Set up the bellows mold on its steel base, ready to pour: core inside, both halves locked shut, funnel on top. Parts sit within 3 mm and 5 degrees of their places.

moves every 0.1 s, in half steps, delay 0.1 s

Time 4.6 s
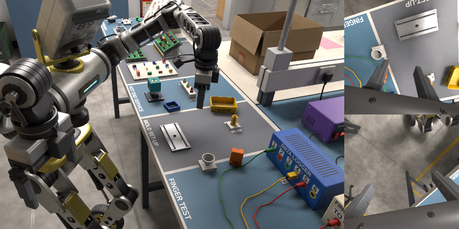C536 R448613344500600500532500595110e377571353 L532634449500600500516500599048e507582516

L587548570500488500500e508532536
L585548571502488499500e506528528
L584550569501490497500e508532523
L586552569499490498500e509534516
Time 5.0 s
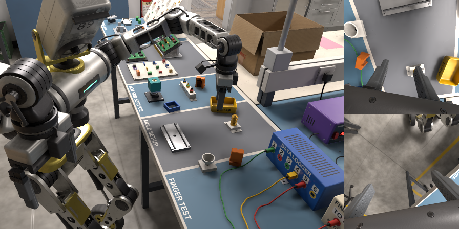C536 R448613344500600500532500595110e377570353 L550645464500600500508500600048e510590524

L583552566500490500500
L574552561
L552550542
L530542524501498497500
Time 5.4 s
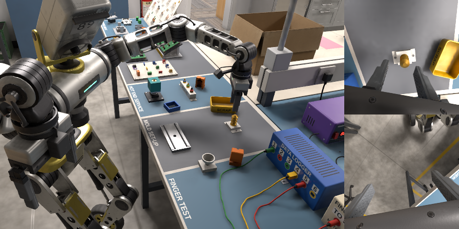C536 R448613344500600500532500595110e377571353 L567656478499600500502500600048e512598525

L512522508
hold
hold
L500500500
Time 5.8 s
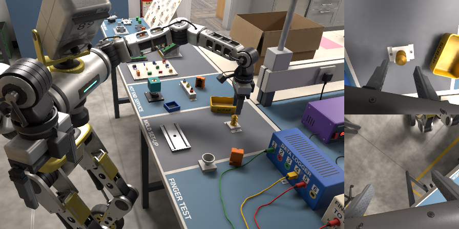C536 R448613344500600500532500595110e377570353 L570661480500600500502500600048e513601525

hold
L499512498
L499532498498500501500
L500550500
L500560500
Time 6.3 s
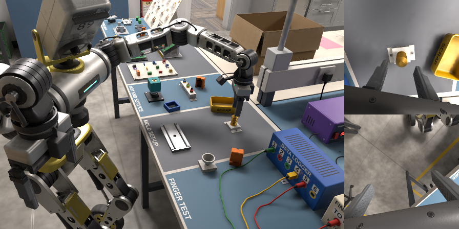C536 R448613344500600500532500595110e377570353 L570664480500600500502500600048e513603525

L499556498
L500542500
L500524500
hold
